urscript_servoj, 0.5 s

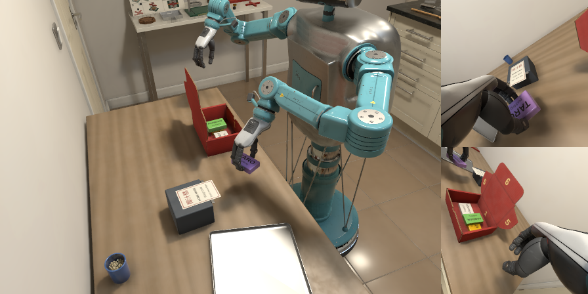R joints 47 60 -9 129 76 -96 21, 430 -291 201, 0 0 -100, 90 43 0, 27, tips 15 26 125, 21 68 126, 4 68 125. L joints 95 55 -88 128 50 -97 98, 480 249 118, 2 1 -100, -89 -46 -2, 45, tips 15 -17 124, 21 -77 125, 4 -77 125. Torso joints 282. Base. Camera 763 948 769, -22 -75 -62, -94 33 -6
servoj([0.8156, 1.0538, -0.1525, 2.2559, 1.3244, -1.6726, 0.3596]) # right
rq_move(184) # right
set_thumb([0.015, 0.026, 0.125]) # right
set_index([0.021, 0.068, 0.126]) # right
set_middle([0.004, 0.068, 0.125]) # right
servoj([1.6532, 0.9570, -1.5342, 2.2402, 0.8702, -1.7009, 1.7173]) # left
rq_move(134) # left
set_thumb([0.015, -0.017, 0.124]) # left
set_index([0.021, -0.077, 0.125]) # left
set_middle([0.004, -0.077, 0.125]) # left
set_torso([0.282])
set_base([0.000, 0.000, 0.0000])

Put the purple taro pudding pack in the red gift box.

servoj([0.8132, 1.0544, -0.1508, 2.2561, 1.3248, -1.6711, 0.3590]) # right
set_index([0.021, 0.068, 0.125]) # right
set_middle([0.004, 0.067, 0.125]) # right
servoj([1.6624, 0.6112, -1.5417, 2.2019, 0.8682, -1.6365, 1.6170]) # left
rq_move(173) # left
set_thumb([0.016, -0.026, 0.123]) # left
set_index([0.021, -0.071, 0.124]) # left
set_middle([0.004, -0.075, 0.125]) # left
set_base([0.000, 0.000, -0.0001])
